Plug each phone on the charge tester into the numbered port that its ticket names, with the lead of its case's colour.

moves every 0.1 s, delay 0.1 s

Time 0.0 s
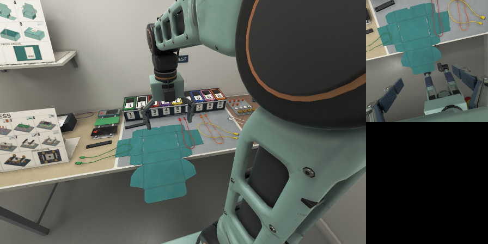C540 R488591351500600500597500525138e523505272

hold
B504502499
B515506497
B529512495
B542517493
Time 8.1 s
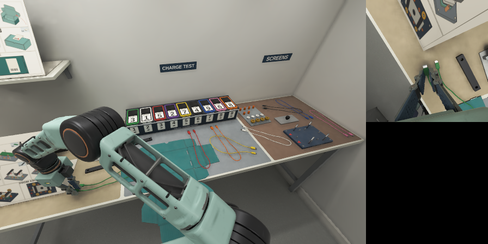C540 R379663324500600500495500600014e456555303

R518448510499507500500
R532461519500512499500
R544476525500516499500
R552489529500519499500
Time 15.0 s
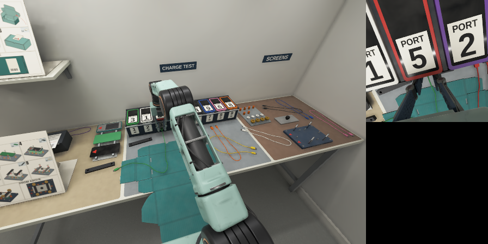C540 R465660421500600500597500525028e495563343

R522489501500499500500
R539495501500498500500
R556498502500497500500
R564498502500496500500
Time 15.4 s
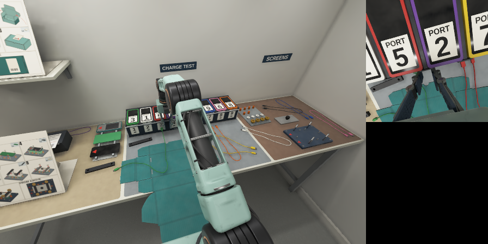C540 R478656421500600500596500527028e499558342

R566499502500497500500
R560500502500497500500
R543501501
R526502500499499499500
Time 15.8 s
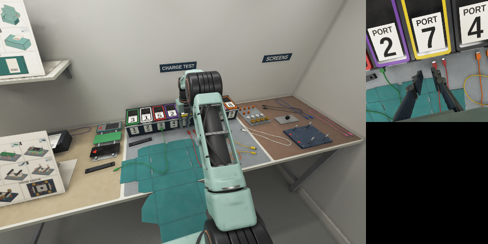C540 R505656423500600500595500531028e513551342

R510501500
hold
hold
R500500500
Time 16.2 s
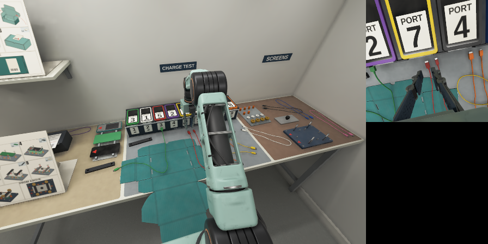C540 R509656423500600499595500532028e517551343

R500501500
R501507501501499500500
R502515501501498500500
R503525501500498501500
R503532500500498501500
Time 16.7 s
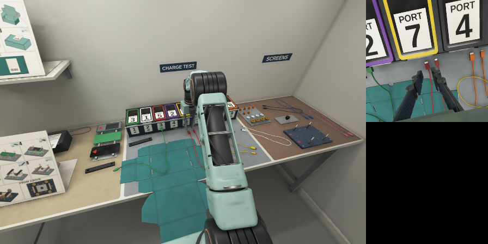C540 R510660423501600500594499533028e517552343

R502528500500498500500
R500519500
R500509501
hold
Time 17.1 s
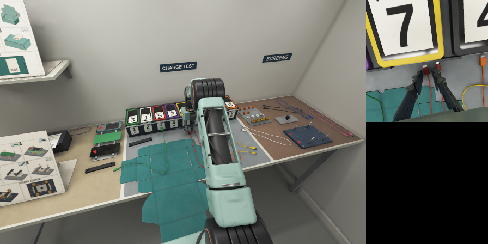C540 R510671423500600500593500536028e518558346

hold
R500502500500500500490
R500502500500500500490
R500502500500500500490
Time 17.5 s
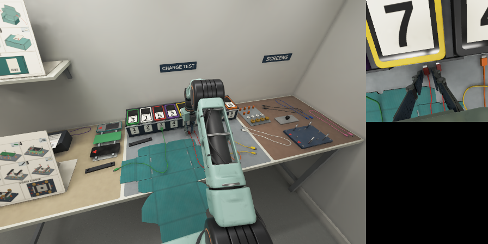C540 R510671423500600500593500536026e517559347

R500502500500500500477
hold
hold
hold
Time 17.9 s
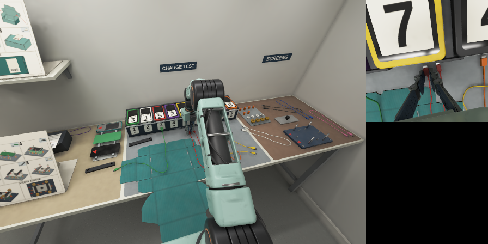C540 R510671423500600500593500536015e517559347

hold
R500500500
R500494500
R499486500500501500500
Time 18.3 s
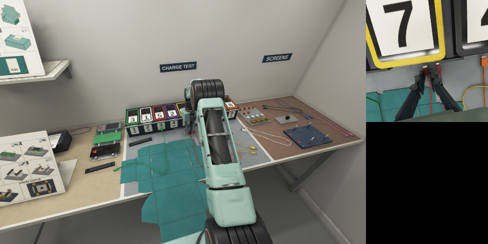C540 R510671423500600500593500536014e517559346

R497477503500503500500
R495474506500505500500
R494482509500507500500
R493492508500508500500
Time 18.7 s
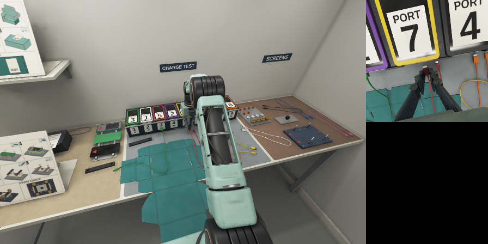C540 R509662425500600500595500531014e517555345

R495500505
hold
hold
hold
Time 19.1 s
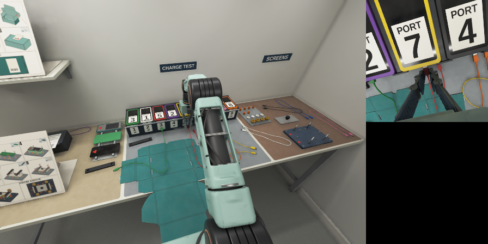C540 R507661427500600500597500525014e515557346

R500500504
R499499507
R499500508
R498500508
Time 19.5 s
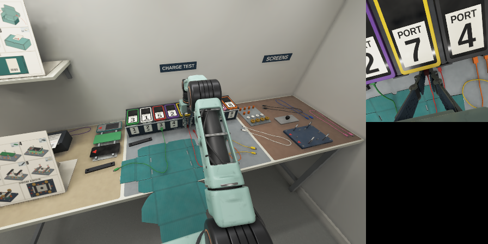C540 R507661428500600500597500525014e515559346

R498500508
R498500510
R498500513501501501500
R497500514
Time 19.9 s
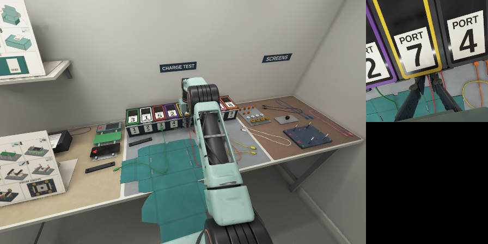C540 R506661431501600498597500525014e515564349

R498500514
hold
hold
R500500505
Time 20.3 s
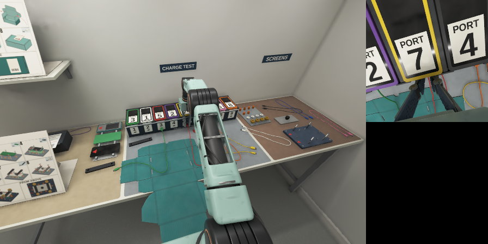C540 R506661432500600497597501525014e515568350

R501500500503500500510
R501500499502500500509
hold
hold
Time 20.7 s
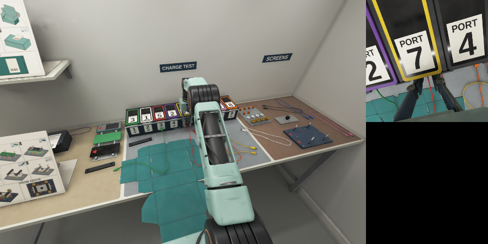C540 R507661431500600499597500525024e515564348

R500498500
R501492500
R505486498500498500500
R517489493500494500500
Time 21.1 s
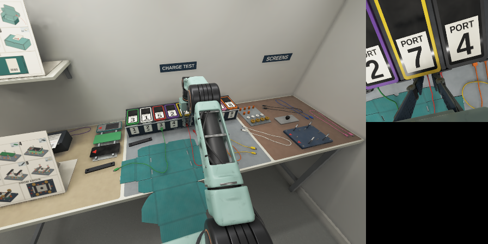C540 R507659431500600500597500525024e516563348

R527494489500491500500
R527499489500491500500
R519501492500493500500
R509502496
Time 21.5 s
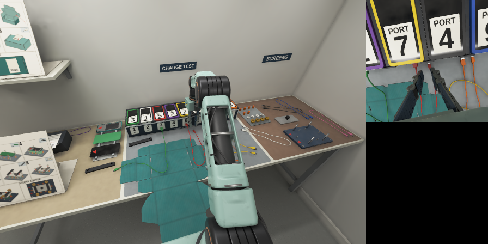C540 R516656427500600500594500535024e521555345

hold
hold
R501506500
R502515500500499500500
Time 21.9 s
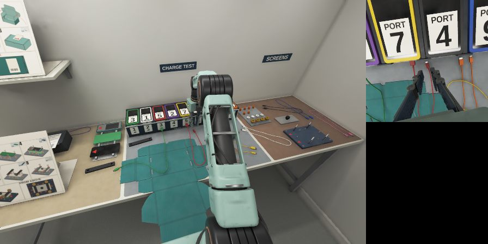C540 R518657426500600500593500538024e522554345

R503526500
R502532500500499500500
R501527501
R500518501
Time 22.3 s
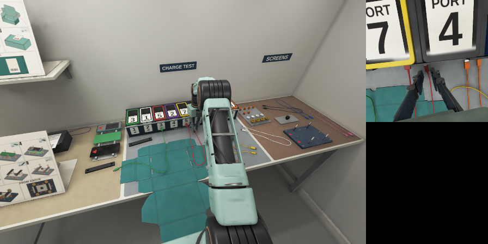C540 R519668426500600499592500539024e522559347

R500508500
R500502500500500500476
R500502500500500500500
hold
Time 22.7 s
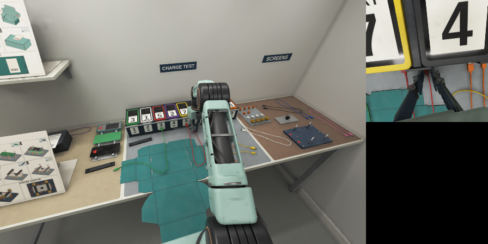C540 R520671427500600500592500539019e522562348

R499501499
hold
hold
R500499500
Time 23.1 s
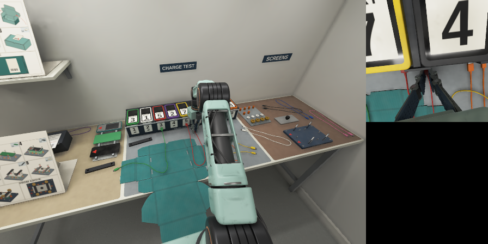C540 R519671427500600500592500539011e522562348

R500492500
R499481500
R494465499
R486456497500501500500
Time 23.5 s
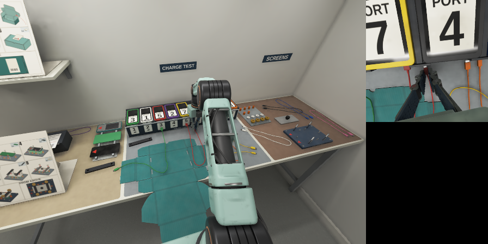C540 R519666426500600500592500539011e522559347

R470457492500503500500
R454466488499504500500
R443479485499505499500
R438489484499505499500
